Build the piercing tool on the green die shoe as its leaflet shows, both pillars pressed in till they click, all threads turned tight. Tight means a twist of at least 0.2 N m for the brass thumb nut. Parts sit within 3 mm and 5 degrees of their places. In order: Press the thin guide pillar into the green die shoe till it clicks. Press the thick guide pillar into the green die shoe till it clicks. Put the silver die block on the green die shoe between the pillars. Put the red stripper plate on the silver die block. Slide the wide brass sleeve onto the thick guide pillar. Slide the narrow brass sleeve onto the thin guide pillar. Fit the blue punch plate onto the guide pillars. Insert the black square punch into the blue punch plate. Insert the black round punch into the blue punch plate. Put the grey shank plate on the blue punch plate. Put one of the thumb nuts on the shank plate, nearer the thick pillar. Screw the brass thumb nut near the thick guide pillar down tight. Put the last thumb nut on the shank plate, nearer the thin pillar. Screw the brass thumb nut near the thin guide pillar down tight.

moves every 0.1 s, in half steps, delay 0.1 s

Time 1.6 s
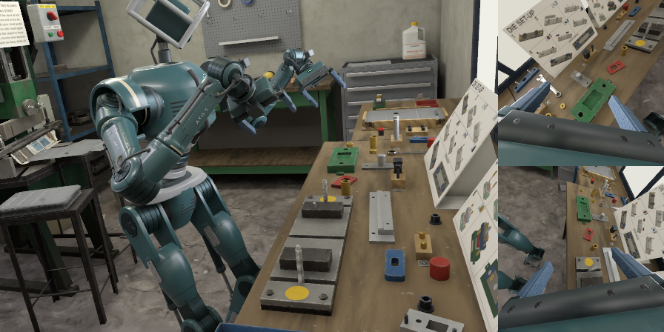C518 R506557519545567559588457481110e428569464 L561563626548562438413543475110e492587683

hold
R500494500 L500494500
R500480500e500482500 L500480500e500482500
R500464500e500464500 L500464500e500464500
R500452500e500454500 L500452500e502454501
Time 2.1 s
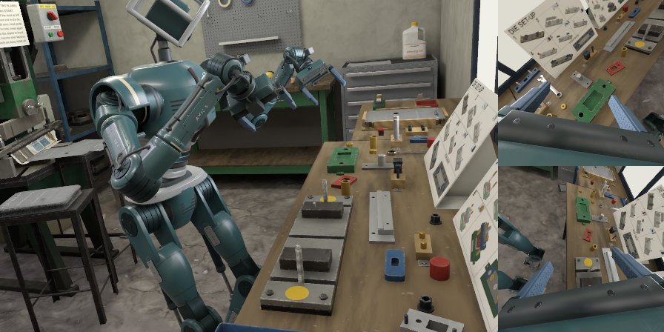C518 R506553519545567559588457481110e429565464 L562559626548562438413543475110e492583683

R500452500e502454499 L500452500e504454501
R500454500e502454499 L500454500e502456501
R500460500e500460500 L500460500e498460501
R500472500e494468502 L500472500e491466498
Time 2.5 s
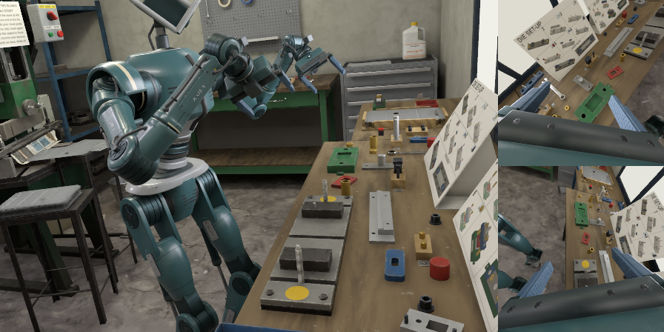C518 R506543519545567559588457481110e429555464 L561549626548562438413543475110e493573684

hold
hold
hold
hold
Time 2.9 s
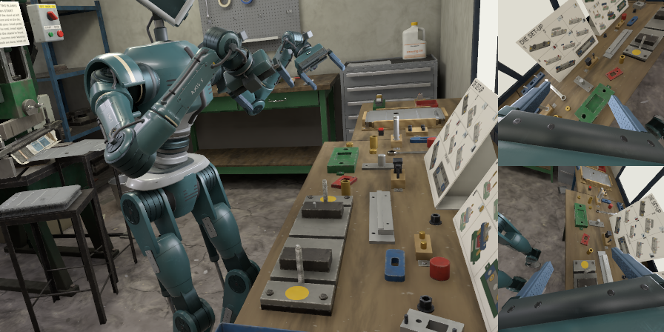C518 R506542519545567559588457481110e428553464 L562548626548562438413542475110e492571683

hold
R486502479494496500460 L509484487502506506460
R470506454487488497460 L521468471501514510460
R452508433479478493460 L534456451498522515460
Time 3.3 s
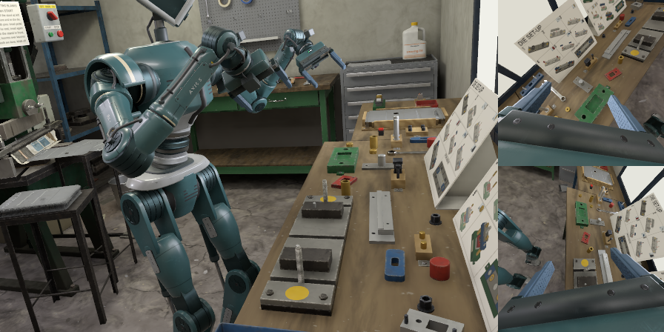C518 R503542515543569558589455487097e425553463 L564544623543564436410539479098e497566685

R441510423470466490460 L544454434493524519460
R449512436465456487460 L551462421484524517460
R462514455462450484465 L553474416475524515464
R475514470462446482500 L554488412466522512500e542430494
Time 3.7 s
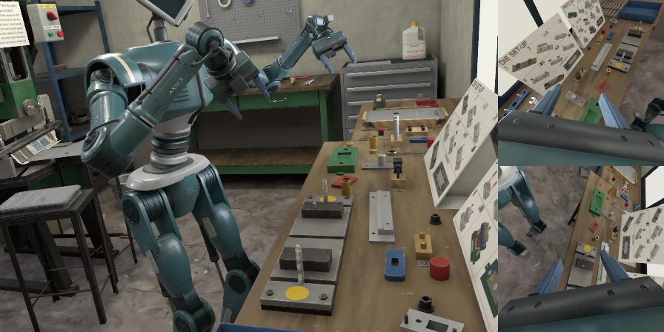C518 R492545502534578552582448525061e418550460 L574536607522561423404526493062e513548685

R485514477464446481500e493472491 L551496409457516510500e532440495
R486514479464446483500e485460485 L545506410450510508500e523460492
R483512476464446483500e482462486 L539512416447502504500e518472491
R484512473464446481500e480466489 L533524424445488503500e507504494
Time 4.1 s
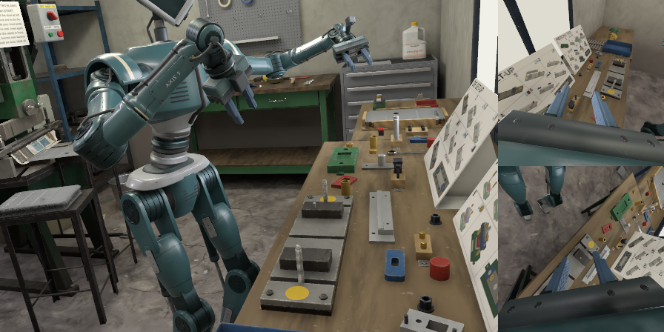C518 R489548496526587541556451567044e415543457 L584537588511533406402518494044e518537684

R486512473464446483500e478470489 L526534430445474505500
R486510473464444483500e486476494 L515536434451464510500
R487508475467444485500e484474494 L503532437460458511500
R489510474467444485500e482478495 L493528446472456512500
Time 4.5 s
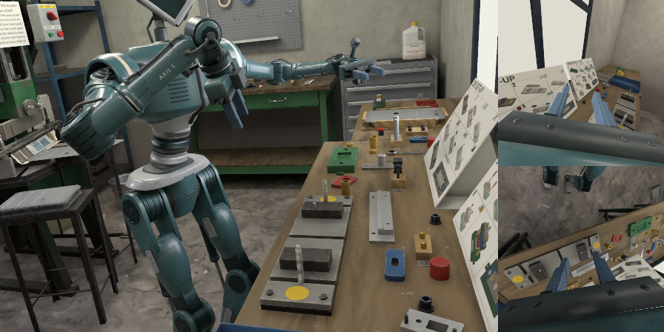C518 R486550491524593528518468593044e411537456 L588544575534502406406506466044e518549681

R488510472465444485500 L488524458484456511500
R490508472465444485500 L483524468492458508500
R492506471465444487500 L480524474496460507500e521484488
R494506473466444489500 L479520479503462512500e529482479
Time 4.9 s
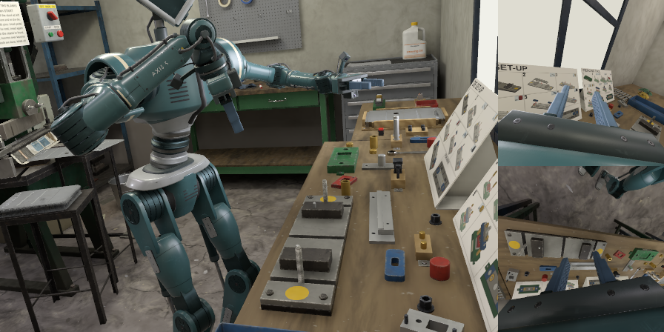C518 R484552485525596513475493597044e408536455 L585550568561498421421496439044e520548679

R495506474464444489500 L482516486514464519500e532488472
R494504473464444489500 L482510495522468525500
R495502474464444491500 L479508500527474530500
R497502474464444491500 L477502508533480534500
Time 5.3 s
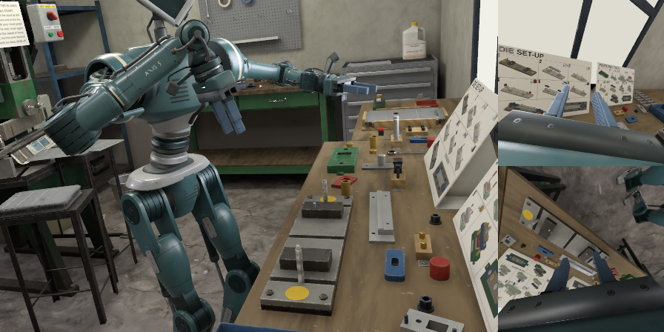C518 R482553479530595499439520577044e405535455 L581553567577519439439494421044e526546674

R499504473462444492500 L478498517535484536500
R501502475460444492500 L478496519532488533500
R502502477461446494500 L482498516524492526500
R504502476461446494500 L490500509513496515500
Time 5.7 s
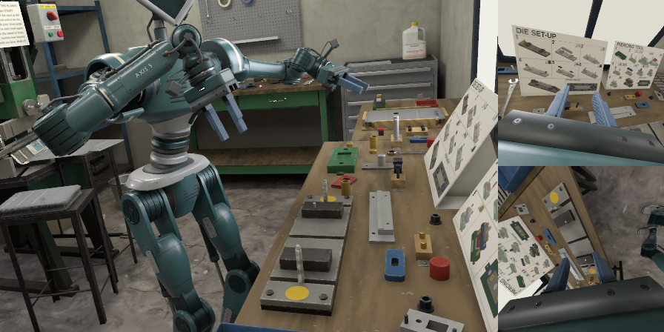C518 R482553474538591486417540538044e399535455 L576552570574549454447499415044e532545667

R506500476460446492500
R506498477459446493500
R507498479457448495500
R509498481457450495500
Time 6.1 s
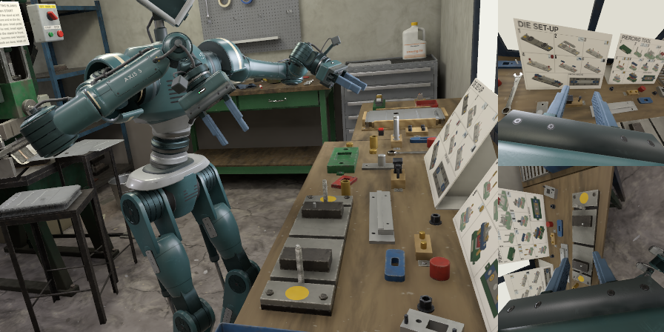C518 R484553469549584476413548489044e392536455 L576552571573552455448499415044e532545667

R511498480455450496500
R512498482455450496500
R514496484455450496500
R515496485453452495500
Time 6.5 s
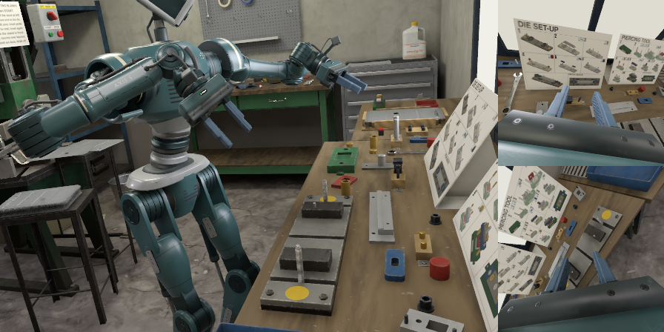C518 R486552465561573471427539444044e385535456 L576552571573552455448499415044e532545667

R515498487451452495500
R515496487451454497500
R516496489453456497500
R514498492460464497500
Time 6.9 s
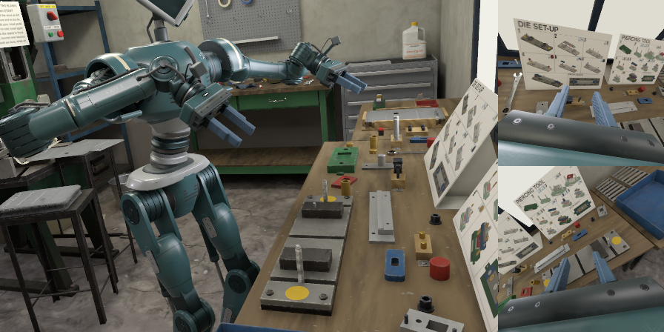C518 R490552462574561470452515413044e379535458 L576552571573552455448499415044e532545667

R511500495470474498500
R506500498485488498500
R502500499496496499500
hold
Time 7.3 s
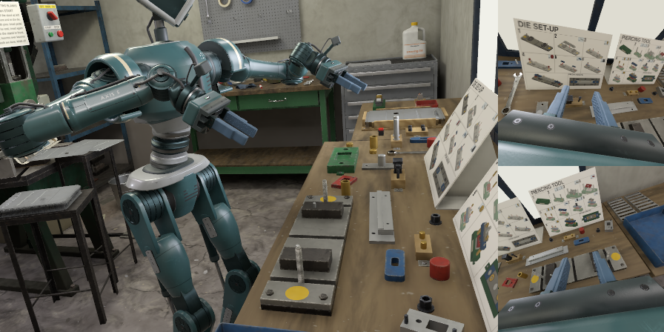C518 R491552461578556471464502407044e377535459 L576552571573552455448499415044e532545667

hold
L512510520500494500490
L524522541501488502500
L539536564501482502500
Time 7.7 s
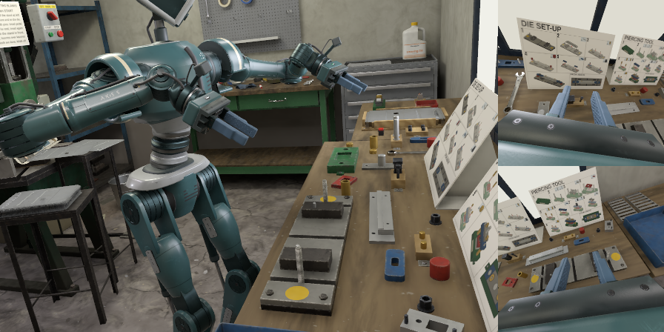C518 R491552461578556471464503407044e377535459 L578554575575552458452499412034e530543670

L547544578501478502500
L551548585503476503500
L551548585503474503500
L549548586501474502500
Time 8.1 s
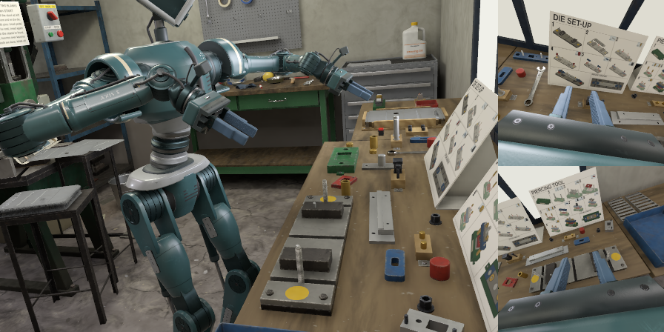C518 R491552461578556471464503407044e377535459 L589564592580554473468500405034e524534679

L549548586501476502500
L549548586501476504500
L549548586501474504500
R500500500 L549548584501474502500
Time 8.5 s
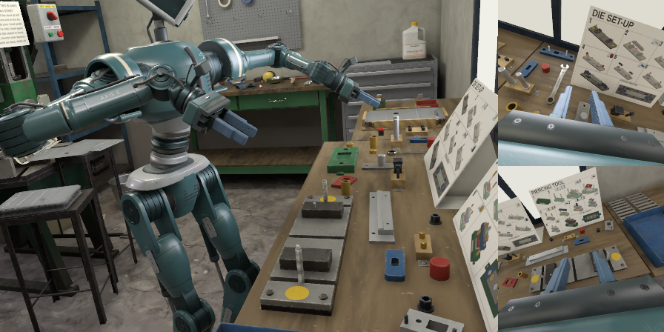C518 R491552461578556471464503407044e377535459 L599574611583555488486499401034e521528682

L547548584501474502500
L547548586501474502500
L549548586501476504500
L549548584501476504500
